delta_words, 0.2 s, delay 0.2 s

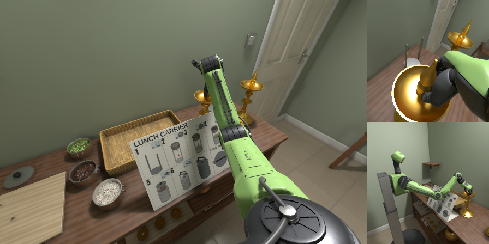R 127 372 669, -23 95 20, 76 5 64, 21, tips 13 30 123, 21 68 126, 4 63 124, -13 60 121. Base. Head -33 40. Camera 641, 0 64 77, 100 0 0

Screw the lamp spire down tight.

R left 2 away 1 tipaway 0 open 2t500498500i500501500m500501500r500502500 B500500500
